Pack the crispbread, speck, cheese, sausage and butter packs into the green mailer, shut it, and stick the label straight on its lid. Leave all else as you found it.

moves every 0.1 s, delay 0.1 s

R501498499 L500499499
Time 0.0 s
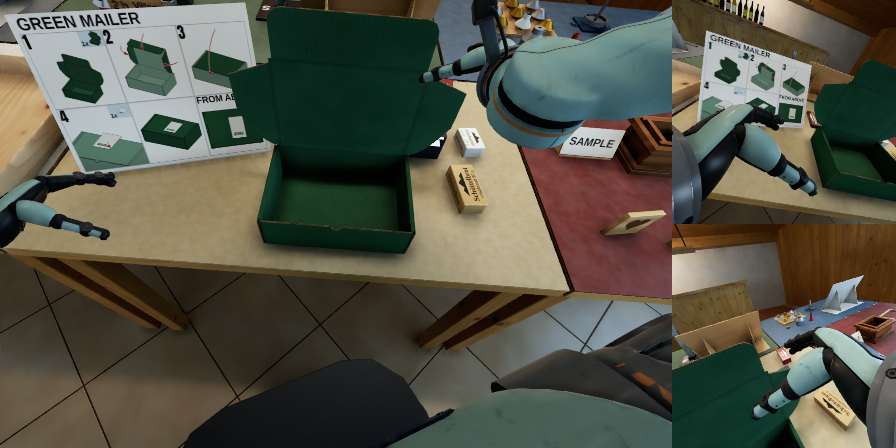C558 R544557357452555568580496560081t513490603i518589604m503590605e605500287 L426587315585546526531496405081t513510603i518411604m503411605e384592213 E479550

R500499499500500501500
R499502498498500504500
R498506497495500509500e505505500 L501498499
R496510495491501515500e507508500 L501498499
R492514493487501522500e511513501
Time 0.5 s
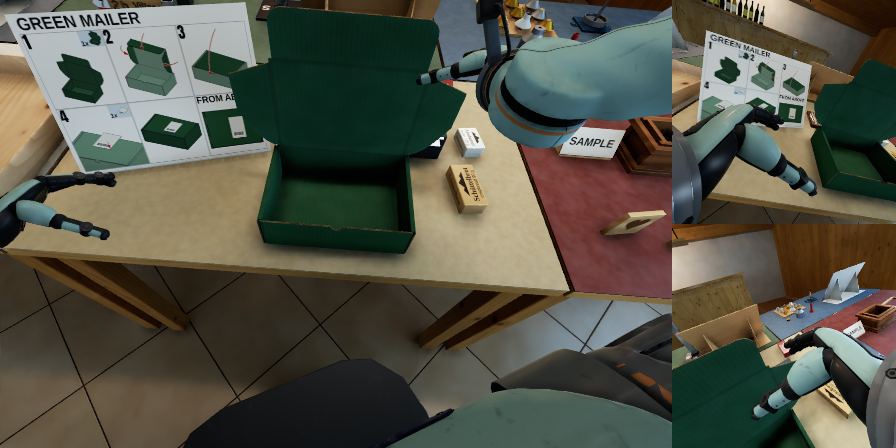C558 R543559357446553565580507560081t513490603i518589604m503590605e606501287 L426587315585546526531496405081t513510603i518411604m503411605e384592213 E479550

R487516491484502529500e515519501
R483515488480503536500e517523500
R477512486476503543500e519528499
R472505484473504549500e520532499
R469496483469506556500
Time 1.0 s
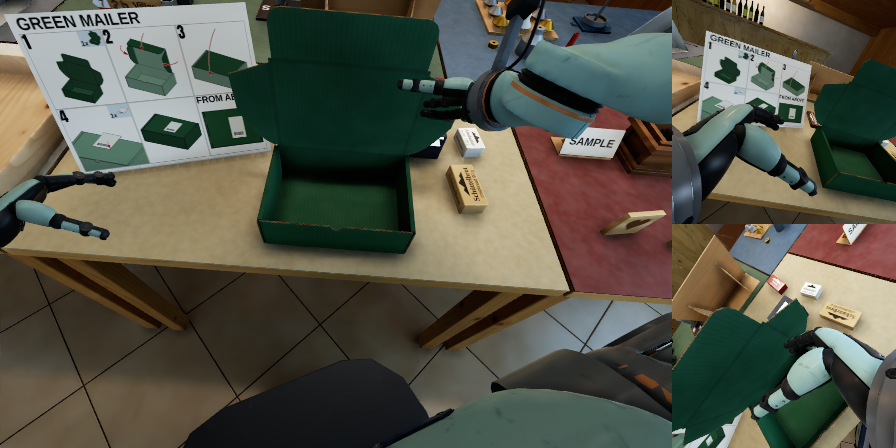C558 R532566351421529553554574540081t513490603i518589604m503590605e614512287 L426587315585546526531496405081t513510603i518411604m503411605e384592213 E479550

R469483484466508562500
R473469488462508568500e516547497
R481456495459508573500e514549496
R496446504458508577500e511552495 Le500500500
R514443513457507580500e506554494
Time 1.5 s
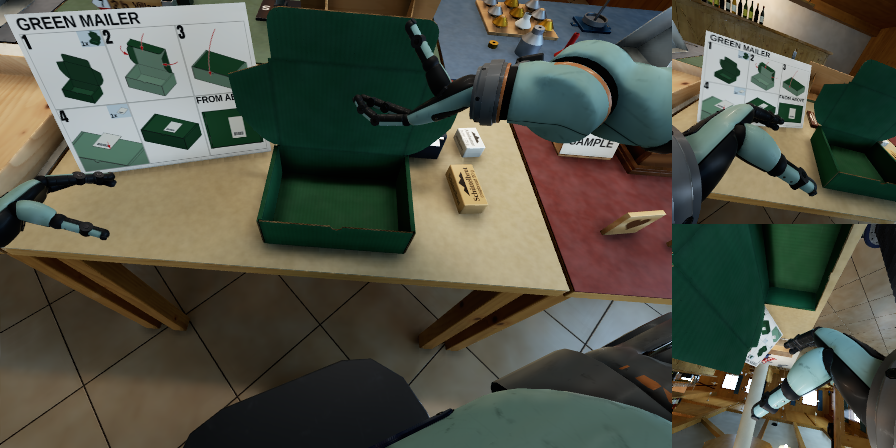C558 R520546347440466572429565471081t513490603i518589604m503590605e625542285 L426587315585546526531496405081t513510603i518411604m503411605e384592213 E479550

R535447523457506582500e502556493
R554458530460506585500e497561493
R570477535463506585500e492562492
R580501536466507584500e487559491
R583527533470510581500e482556491
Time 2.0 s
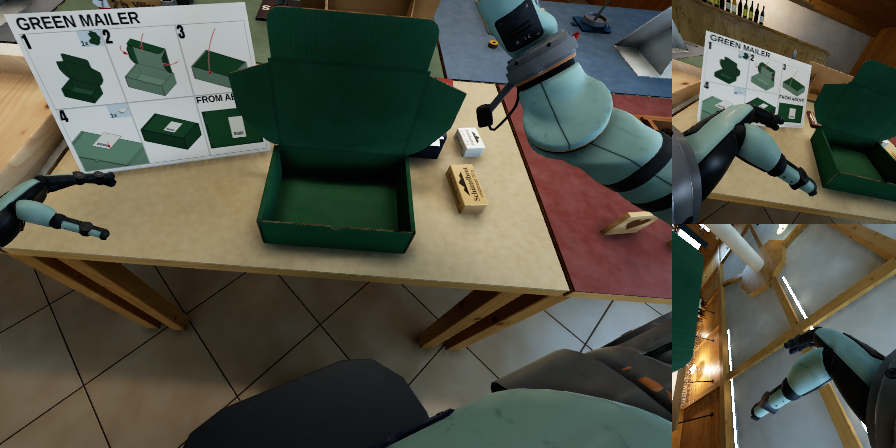C558 R548529363494483598437424483081t513490603i518589604m503590605e625565281 L426587315585546526531496405081t513510603i518411604m503411605e384592213 E479550

R578550526473514577500e478553491
R566567516475517571500e474549492
R551578505477519564500e472545492
R535582496478520556500e472541492
R522580488479520547500e471535493
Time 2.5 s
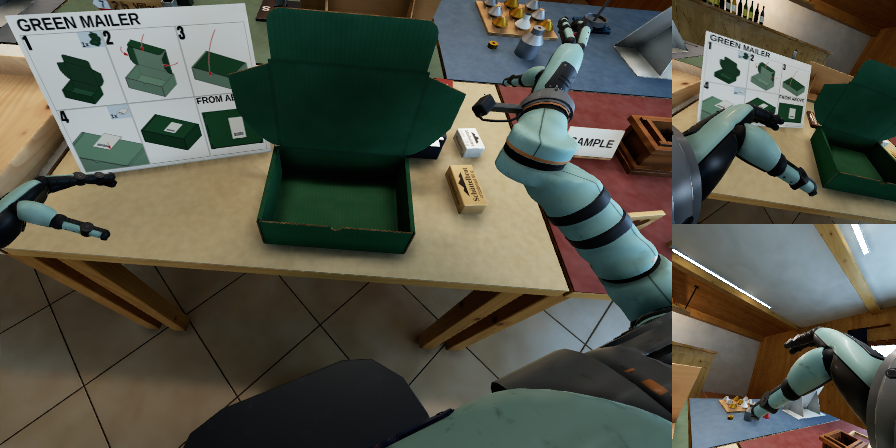C558 R584565373508538592562426525081t513490603i518589604m503590605e614591275 L426587315585546526531496405081t513510603i518411604m503411605e384592213 E479550

R510573483480518539500e472530494
R501563480482516532500e474525495
R496552480484514526500e476520496
R493541482486512520500e478516497
R493531485488509514500e483512499
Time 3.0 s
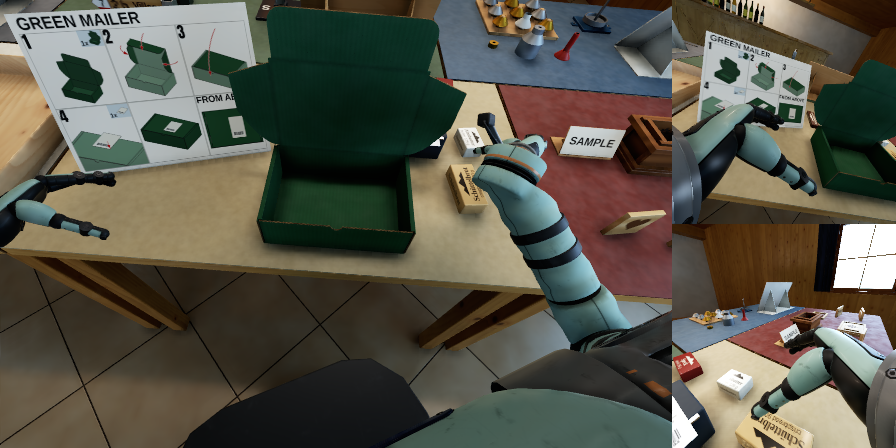C558 R587603363498569572599490513081t513490603i518589604m503590605e599608270 L426587315585546526531496405081t513510603i518411604m503411605e384592213 E479550

R494521488492506509500e488509499
R496511493495503505500e492505500
R498503497
hold
hold
